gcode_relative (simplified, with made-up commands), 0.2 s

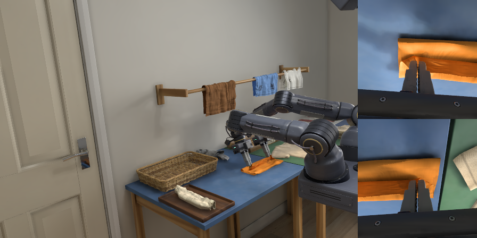R 523 -149 40, -39 0 -92, 0 -100 0, 2. L 523 27 40, -39 0 -92, 0 -100 0, 2. Base. Camera -456 1273 631, 76 -62 -20, -64 -76 -9

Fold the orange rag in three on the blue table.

T1 G91 G1 X3.7 Y-0.3 Z-3.2 A-0.3 B5.6 C0.1 S4.0
T2 G91 G1 X4.3 Y-0.7 Z-2.8 A-0.2 B5.7 C0.0 S3.9
